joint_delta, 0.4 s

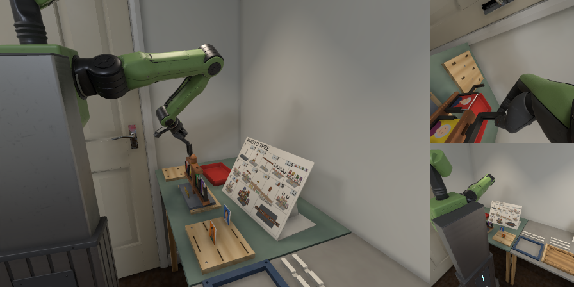R joints -49 108 135 -69 79, 398 -413 251, 12 -59 -80, 99 13 5, 0, tips 15 36 124, 16 54 126, 6 44 65, -10 38 58. Torso joints 806. Base. Camera -697 -326 558, 94 -20 -28, -21 -98 -3

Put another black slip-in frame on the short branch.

R497496490518505500t502515495i503485494m500500500r500500500 B500500500
